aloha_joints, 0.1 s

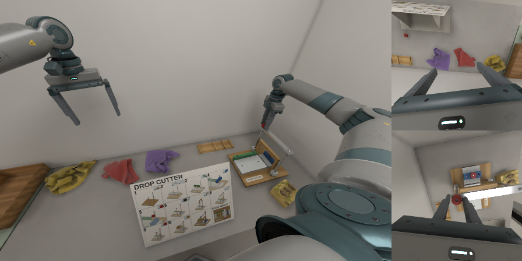R joints 61 81 -56 81 85 -95 -62, 496 -707 1084, -1 0 -100, -87 50 1, 40. L joints 106 20 -87 74 -77 102 -124, 682 99 1285, 0 0 -100, 0 100 0, 128. Torso joints 836. Base. Camera 132 -42 1571, 68 -35 -65, -46 -89 0
[1.855, 0.349, -1.524, 1.295, -1.350, 1.779, -2.166, 1.00, 1.061, 1.419, -0.976, 1.405, 1.481, -1.652, -1.085, 0.31, 0.836, 0.000, 0.000, 0.000]

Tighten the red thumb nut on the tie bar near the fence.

[1.855, 0.349, -1.524, 1.295, -1.350, 1.779, -2.166, 1.00, 1.057, 1.425, -0.975, 1.414, 1.482, -1.643, -1.038, 0.17, 0.836, 0.000, 0.000, 0.000]
